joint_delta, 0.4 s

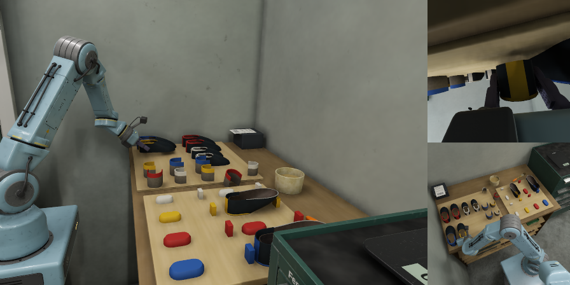R joints -39 30 25 117 -109 62 -64, 438 374 46, 77 -1 -64, 0 100 -1, 50. Torso joints 343. Camera 357 -820 416, 29 92 -28, 96 -29 3

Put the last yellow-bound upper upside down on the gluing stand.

R557439543498556492652498
